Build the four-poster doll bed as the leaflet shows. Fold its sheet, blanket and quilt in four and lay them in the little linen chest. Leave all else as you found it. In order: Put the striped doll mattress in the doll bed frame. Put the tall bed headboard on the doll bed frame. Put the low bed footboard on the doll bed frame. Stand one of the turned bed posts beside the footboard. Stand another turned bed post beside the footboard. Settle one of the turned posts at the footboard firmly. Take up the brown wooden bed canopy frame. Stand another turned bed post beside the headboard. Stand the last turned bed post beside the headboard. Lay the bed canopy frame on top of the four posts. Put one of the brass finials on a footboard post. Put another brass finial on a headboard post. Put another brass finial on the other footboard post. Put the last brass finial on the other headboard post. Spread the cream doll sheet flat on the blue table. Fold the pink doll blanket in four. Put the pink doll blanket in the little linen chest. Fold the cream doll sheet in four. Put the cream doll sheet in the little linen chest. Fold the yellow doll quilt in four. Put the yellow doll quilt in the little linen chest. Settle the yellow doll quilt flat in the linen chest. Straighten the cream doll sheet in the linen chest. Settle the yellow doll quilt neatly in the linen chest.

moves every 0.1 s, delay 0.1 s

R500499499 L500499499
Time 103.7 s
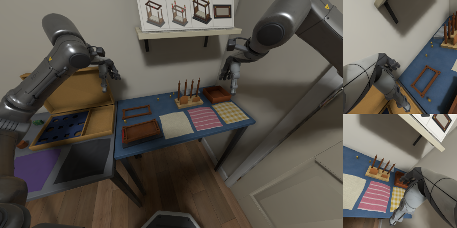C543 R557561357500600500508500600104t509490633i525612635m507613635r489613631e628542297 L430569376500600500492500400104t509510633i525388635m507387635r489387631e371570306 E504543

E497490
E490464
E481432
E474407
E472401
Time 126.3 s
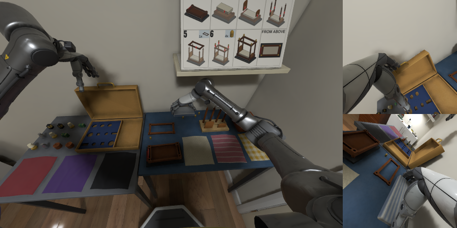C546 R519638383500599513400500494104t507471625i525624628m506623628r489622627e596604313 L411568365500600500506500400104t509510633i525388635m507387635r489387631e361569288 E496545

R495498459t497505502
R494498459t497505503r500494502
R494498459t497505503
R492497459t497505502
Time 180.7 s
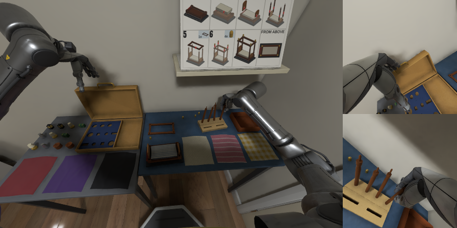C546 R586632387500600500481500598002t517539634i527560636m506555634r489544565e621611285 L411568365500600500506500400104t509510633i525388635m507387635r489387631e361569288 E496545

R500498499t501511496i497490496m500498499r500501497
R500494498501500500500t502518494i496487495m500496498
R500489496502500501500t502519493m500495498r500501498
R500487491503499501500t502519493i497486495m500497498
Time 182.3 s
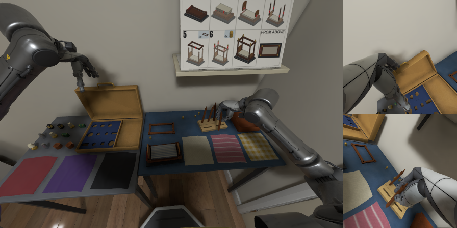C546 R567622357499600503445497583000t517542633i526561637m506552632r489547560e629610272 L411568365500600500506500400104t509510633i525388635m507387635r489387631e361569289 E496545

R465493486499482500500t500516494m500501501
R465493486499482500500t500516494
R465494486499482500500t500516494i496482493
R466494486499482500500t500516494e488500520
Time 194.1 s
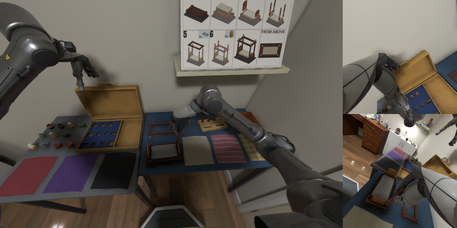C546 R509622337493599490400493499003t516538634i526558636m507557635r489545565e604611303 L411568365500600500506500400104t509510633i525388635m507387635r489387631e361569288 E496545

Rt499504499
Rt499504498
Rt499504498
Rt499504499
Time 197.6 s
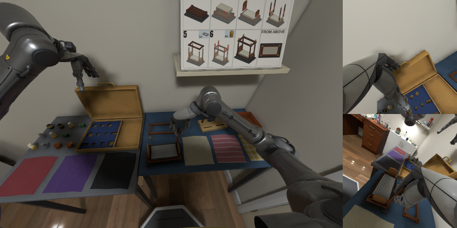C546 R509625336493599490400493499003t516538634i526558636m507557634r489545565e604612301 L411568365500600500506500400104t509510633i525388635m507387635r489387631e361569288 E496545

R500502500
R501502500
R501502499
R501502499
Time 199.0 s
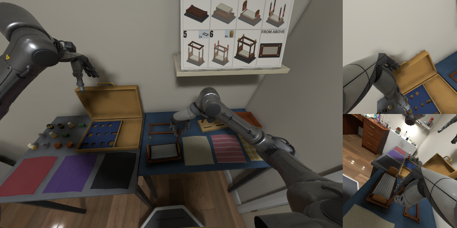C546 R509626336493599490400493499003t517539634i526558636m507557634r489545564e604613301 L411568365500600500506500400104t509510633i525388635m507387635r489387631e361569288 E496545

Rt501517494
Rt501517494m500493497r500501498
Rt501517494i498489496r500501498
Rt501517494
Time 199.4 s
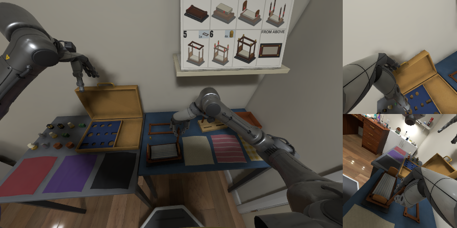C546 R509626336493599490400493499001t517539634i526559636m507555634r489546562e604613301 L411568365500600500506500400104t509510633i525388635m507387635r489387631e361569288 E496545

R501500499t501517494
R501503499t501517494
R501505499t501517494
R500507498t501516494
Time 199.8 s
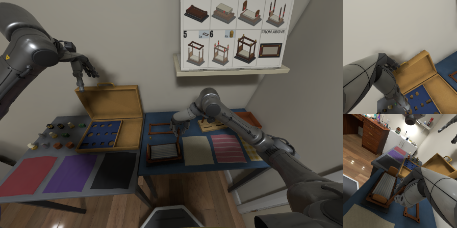C546 R509627337493599491400493499001t517540634i527558636m507555633r489547561e604613300 L411568365500600500506500400104t509510633i525388635m507387635r489387631e361569288 E496545

R501508499t501519493i496487495m499494497
R501506499t501520492i496485494m499494497
R501505499t501522492i495483493
R500505499t501521492i495482492
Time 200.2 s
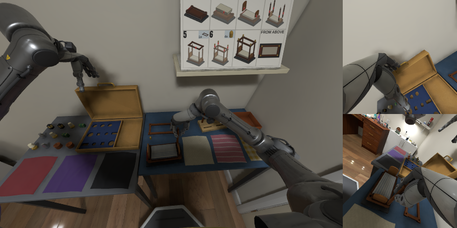C546 R509628337493599491400493499000t518544633i527559636m506551632r489547561e604614300 L411568365500600500506500400104t509510633i525388635m507387635r489387631e361569289 E496545

R501505499t502520492i495484494m500496498
Rt502520492
R501505499t501519492i495485494m500495498
Rt501519492
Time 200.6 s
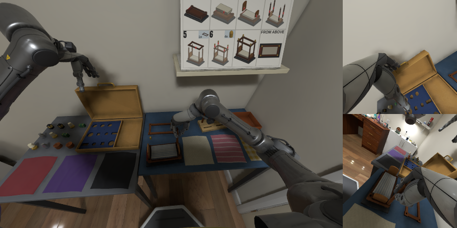C546 R509628337493599491400493499000t518545633i527559637m506551632r489547561e604614300 L411568366500600500506500400104t509510633i525388635m507387635r489387631e361569289 E496545

Rt501519492i495484493
Rt501519492
Rt501519492
R501499499500500500500t501519492
Rt501519492
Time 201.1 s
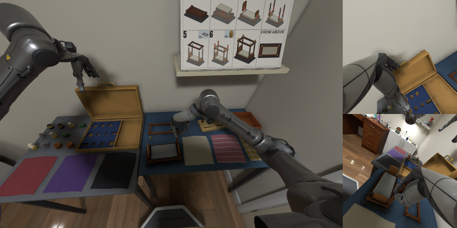C546 R509628337493599491400493499000t518545633i528559636m506551632r489547561e604614300 L411568366500600500506500400104t509510633i525388635m507387635r489387631e361569289 E496545

R500500500t501520492m500494497
R500500499t501519492
Rt501519492
Rt501519492i494484494
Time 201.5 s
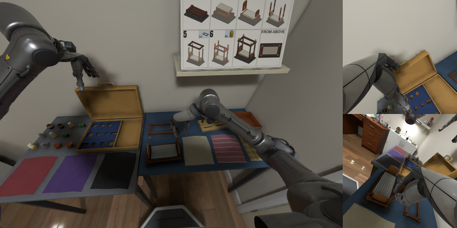C546 R509628337493599491400493499000t518546633i528559636m506551632r489547561e604614300 L411568365500600500506500400104t509510633i525388635m507387635r489387631e361569288 E496545

Rt501519492
R501499499t501519492
Rt501519492
R500499499t501519492
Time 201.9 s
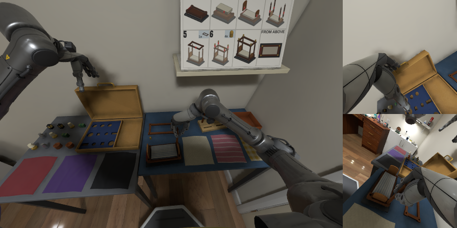C546 R509628337494599491400493499000t518546633i528559637m507551632r489547561e604613300 L411568365500600500506500400104t509510633i525388635m507387635r489387631e361569288 E496545

Ri494483493
Rt503517493i495484494m499495497
Rt501507497i498492498m499498499
Rt500499500i501500500m500501500
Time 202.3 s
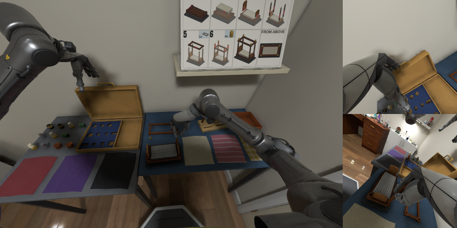C546 R509628337493599491400493499000t518546633i528559637m506551632r489547561e604613300 L411568365500600500506500400104t509510633i525388635m507387635r489387631e361569288 E496545

Rt500499500i500502500m500502501
Rt500499500
Rt500499500i499501500m500502501
Rt500498500i499501500m501503500
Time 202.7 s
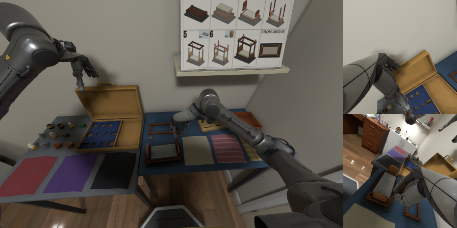C546 R509628337493599491400493499000t518544633i529562637m506552632r489547561e604613300 L411568365500600500506500400104t509510633i525388635m507387635r489387631e361569288 E496545

Rt499494500i499506499m502509500r500499502
Rt498489501i498511499m502517502r500498505
Rt498487501i498513497m502523503r500499506
Rt498487501i496510496m501524503r500499506
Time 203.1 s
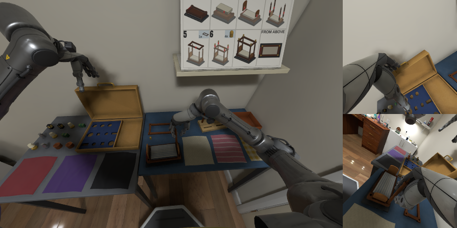C546 R509628337493599491400493499022t516533634i527574636m508569634r489545565e604614300 L411568365500600500506500400104t509510633i525388635m507387635r489387631e361569288 E496545

Ri498503498m499509501r500499505
Rt499497500i499498501m499499500r500499504
Rm499495500
Ri501498501
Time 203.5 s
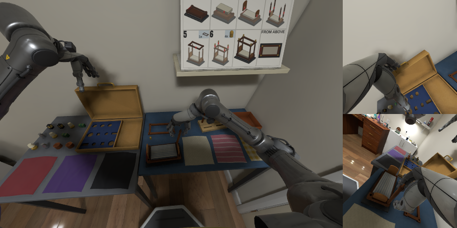C546 R509628337493599491400493499034t515526634i525576635m507576635r489544571e604614300 L411568365500600500506500400104t509510633i525388635m507387635r489387631e361569288 E496545

hold
hold
R500502505t500499500m500501500
R500504512500500499500t500498500i500502500m500502500
R499502520
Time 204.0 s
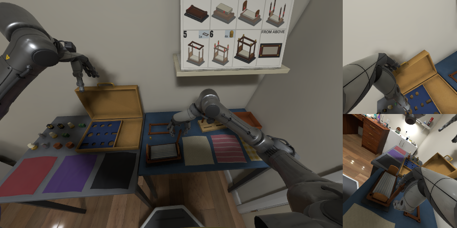C546 R509629338493599491400493499033t515526634i526575635m507576635r489544571e603613301 L411568365500600500506500400104t509510633i525388635m507387635r489387631e361569288 E496545

R501498524500501500500t500498500i500502500m500502500
R512497523501503500500t500497500i500503500m500503500
R525497517501506500500i500502500
R536498510502508500500t499497500i500503500m500503500
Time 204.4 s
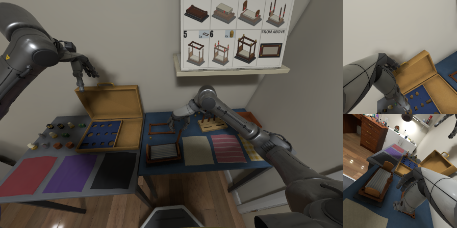C546 R512628347494599491400494502040t514523634i526579635m507579635r489544571e605610302 L411568365500600500506500400104t509510633i525388635m507387635r489387631e362569288 E496545

R540499506502509500500
R542500504502510499500t499497500i500503500m500503500
R541501504501510499500m500501500
R541501506500512499500t500498500i500502500m500502500e522499478
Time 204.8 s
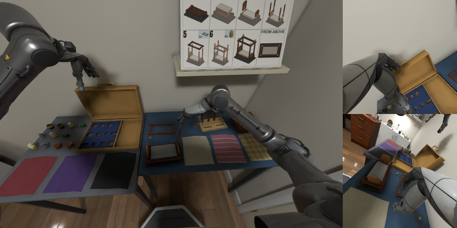C546 R528628350493600494401494515046t514520634i526582635m507582635r489544571e616609294 L411568365500600500506500400104t509510633i525388635m507387635r489387631e361569288 E496545

R541501508500514500500t500498500
R540502508500515500500
R541502508501515499500i500501500m500501500
R540502508500515499500
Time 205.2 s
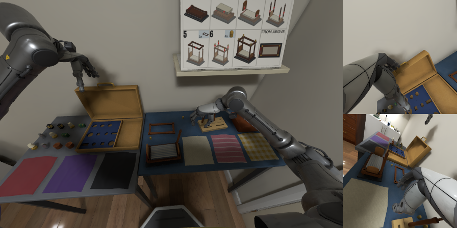C546 R544629354492600495406494534049t513518634i526583635m507584635r489544571e625608284 L411568365500600500506500400104t509510633i525388635m507387635r489387631e361569288 E496545

R540502509500515500500t500499500i500501500m500501500
R540502509500515500500
R540502509501515499500t500499500i500501500m500501500
R539502509501515499500t500499500
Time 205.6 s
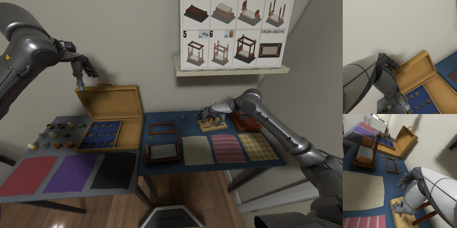C546 R560630357491600497415494553051t513517634i526584635m507585635r489544571e631606275 L411568365500600500506500400104t509510633i525388635m507387635r489387631e361569288 E496545

R540502508500515500500t500499500i500501500m500501500e508500483
R540502508500515500500
R540502509500515499500t500499500i500501500m500501500
R539502509500515499500
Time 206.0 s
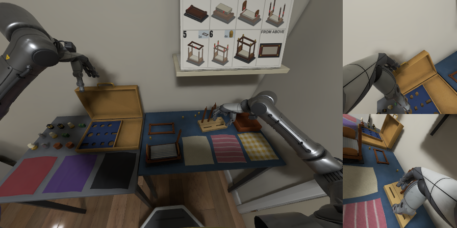C546 R577631361491600499428494570053t513516634i526585635m507586635r489544571e635605268 L411568365500600500506500400104t509510633i525388635m507387635r489387631e361569288 E496545

R538502510501515500500t500499500i500501500m500501500
R533502514501515500500t500499500
R524502519500514499500
R507501527500509499500
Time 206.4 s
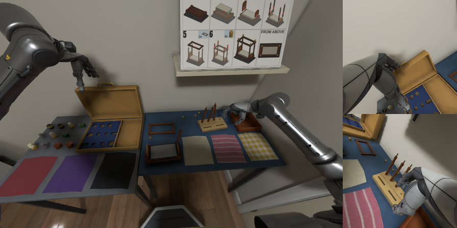C546 R592633367491600501445494583055t513515634i526586635m507587635r489544571e636605265 L411568365500600500506500400104t509510633i525388635m507387635r489387631e361569289 E496545

R491501533
R481501535
R478500533
R480500529
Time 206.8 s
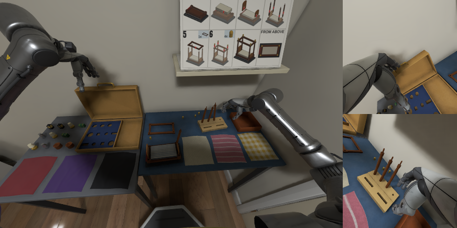C546 R589634380491600501449495586055t513515634i526586635m507587635r489544571e629606278 L411568365500600500506500400104t509510633i525388635m507387635r489387631e361569288 E496545

R483499524
R487499518
R490499512
R495499506
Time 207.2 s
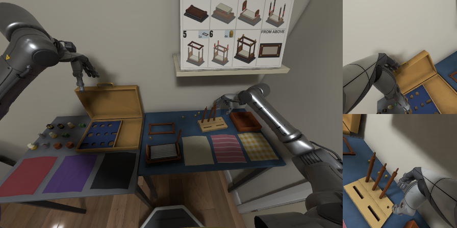C546 R583634389491600501449495586055t513515634i526586635m507587635r489544571e624606286 L411568365500600500506500400104t509510633i525388635m507387635r489387631e361569288 E496545

hold
hold
hold
R496498497
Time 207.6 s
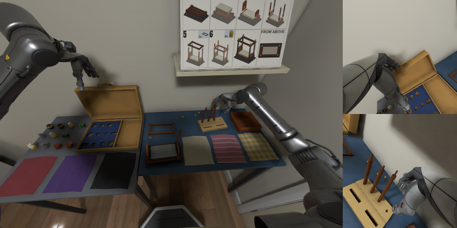C546 R582634390491600501449494586055t513515634i526586635m507587635r489544571e624606287 L411568365500600500506500400104t509510633i525388635m507387635r489387631e361569288 E496545

R492498495
R490498494
R491498494m500499500
R491498494
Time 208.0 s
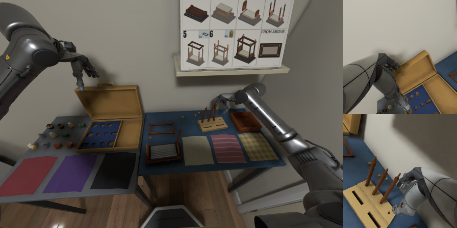C546 R579633389492600502449494586055t513515634i526586635m507587635r489544571e623607286 L411568365500600500506500400104t509510633i525388635m507387635r489387631e361569288 E496545

R491498494
R491498494
R491498494t500502500i499498500m500499500
R493498493501500501500t501505500i499495500m500495500
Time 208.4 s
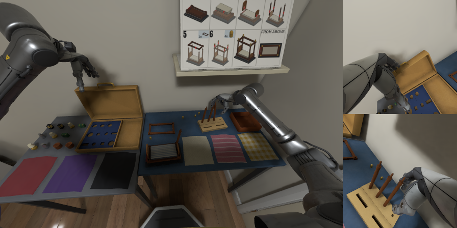C546 R575633387492600502449494586054t513515634i526586635m507586635r489544571e623608286 L411568365500600500506500400104t509510633i525388635m507387635r489387631e361569288 E496545

R495498493i500495500
Rt500500501i501500500m500499500
Rt500504500i500498500m500499500r500500499
Rt500501500r500499500
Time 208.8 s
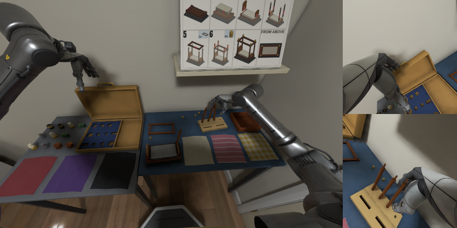C546 R574633385491600503449493586047t513519634i526582635m507582635r489544571e623609285 L411568365500600500506500400104t509510633i525388635m507387635r489387631e361569288 E496545

Rt500502499i500499500m500499500r500500501
Rt500501500i500499500r500500501
hold
R501499498t500505500i500497500m500498500r500500498
Rt500501500i500499500m500499500r500500499
R501499498499500500500t500503500i500496500m500496500r500500501
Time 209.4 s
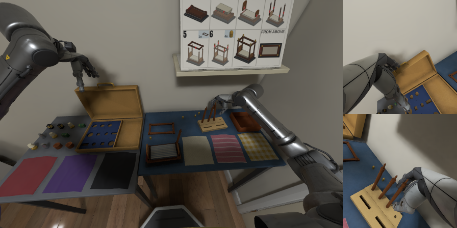C546 R574633385491600502449493586039t514524634i526579635m507580635r489543571e623609284 L411568365500600500506500400104t509510633i525388635m507387635r489387631e361569288 E496545

R501499498t501503500i500496500m500496500r500500501
R502499499t501504500i500495500m500496500
Rt501504500i500496500m500496500
R501499498t500502500i500499500m500499500
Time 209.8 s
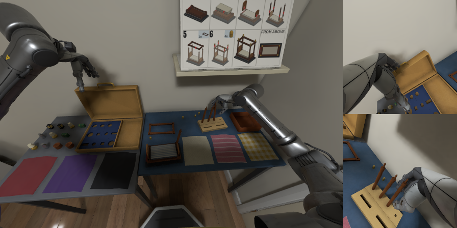C546 R575633385491600501449494586031t515527634i526574635m507575635r489543571e624608285 L411568365500600500506500400104t509510633i525388635m507387635r489387631e361569288 E496545

R501499498t500506498i500497499m500497499r500500497
Rt500501500i500497500m500498500r499500500
R501499499t500502501i500496501m500496501r500500501
R501499498i500497501m500497501
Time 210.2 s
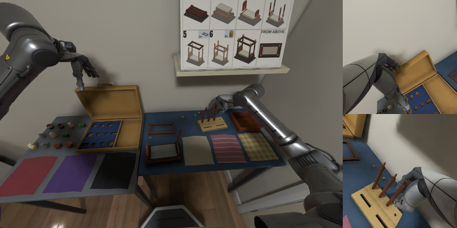C546 R575633385491600501449494586025t515530634i526570635m507572635r489543570e624608284 L411568365500600500506500400104t509510633i525388635m507387635r489387631e361569288 E496545

Rt501503500i500496500m500495500
R501499498i500497499m500498499
Rt501507499i499496499m500497499r500500498
Rt500502500i500499500m500498500r500500499
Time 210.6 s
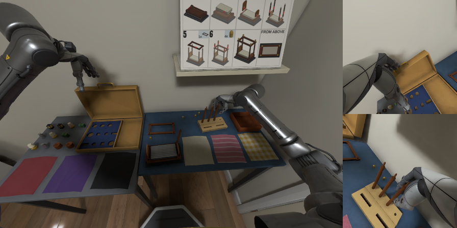C546 R575633384491600501449494586017t516533634i526566635m507568635r489543571e624608284 L411568365500600500506500400104t509510633i525388635m507387635r489387631e361569288 E496545

Rt500502500i500499500m500499500
Rt500505498i500498499m500497499r500500498
Rt500499500i500501500m500500501r500500501
hold
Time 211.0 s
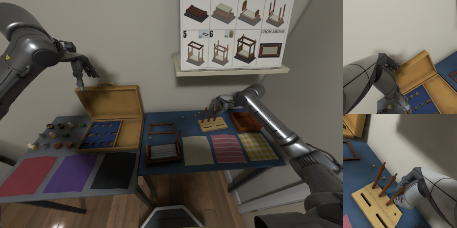C546 R575633384491600501449494586010t517538633i525564635m507565634r489544569e624608284 L411568365500600500506500400104t509510633i525388635m507387635r489387631e361569288 E496545

Rt500499502i500498501m500499501
Rt500502501m500494500
Rt501504500i500495500
Rt501506500i500494500m500494500
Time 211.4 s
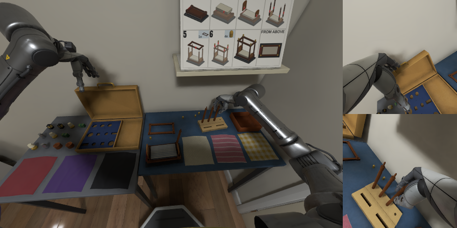C546 R575633384491600501449494586009t516537635i525563636m507562636r489543571e624608284 L411568365500600500506500400104t509510633i525388635m507387635r489387631e361569288 E496545

Rt500501500i500498500m500494500
Rt500502499i500498499m500499499
Rt501507497i499496498m500499498r500500499
Rr500500497
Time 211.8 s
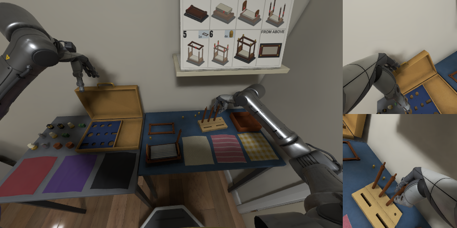C546 R575633384491600501449494586005t516538635i526561636m507558635r489543571e624608284 L411568365500600500506500400104t509510633i525388635m507387635r489387631e361569288 E496545

Rt501507498
Rt500506499i499495499r500500497
Rt500506499i499495498r500500497
Rt500506499m500499500r500500497
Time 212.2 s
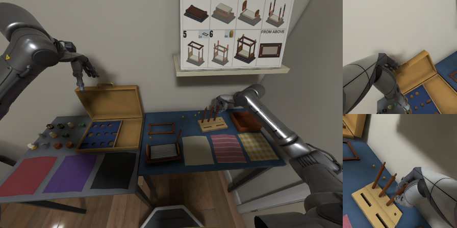C546 R575633384491600501449494586004t517540634i526561636m507558634r489544567e624608284 L411568365500600500506500400104t509510633i525388635m507387635r489387631e361569288 E496545

hold
R500496499t500506498r500501498
R500491498
R501487495500499500500
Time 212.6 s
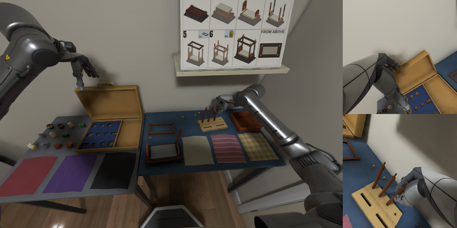C546 R575632384491600501449494586004t517540634i526561636m507558635r489544564e624608284 L411568365500600500506500400104t509510633i525388635m507387635r489387631e361569288 E496545

R504485490500498500500e504496499
R508487482500497500500
R513492472500495500500
R515495465500493500500
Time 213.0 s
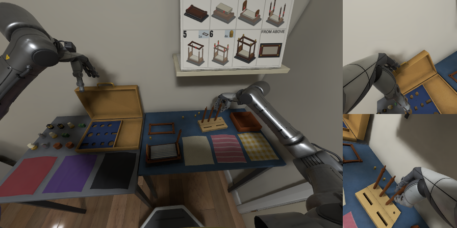C546 R577627379491600501447494584004t517540634i526561636m507558635r489545564e629606279 L411568365500600500506500400104t509510633i525388635m507387635r489387631e361569288 E496545

R514496461499492501500t500507498i498494498r500501499
R506496463499490501500t500508498i498493498r500501498
R498495468499487501500t500508498r500501498
R489495473499484500500t500508498r500501498
